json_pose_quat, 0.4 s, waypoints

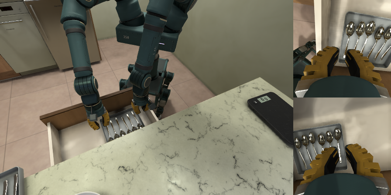R 720 -52 759, 26 23 -94, 66 -75 0, 16. L 580 94 745, 6 5 -100, 66 -75 0, 16. Camera 979 197 1336, -63 -12 -77, -25 97 5
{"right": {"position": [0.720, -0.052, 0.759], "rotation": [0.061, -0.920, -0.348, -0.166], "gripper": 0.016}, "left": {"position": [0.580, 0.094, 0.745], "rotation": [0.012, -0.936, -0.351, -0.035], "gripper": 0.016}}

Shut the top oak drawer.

{"right": {"position": [0.655, -0.086, 0.809], "rotation": [0.076, -0.913, -0.345, -0.202], "gripper": 0.014}, "left": {"position": [0.567, 0.110, 0.828], "rotation": [0.013, -0.936, -0.351, -0.034], "gripper": 0.014}}
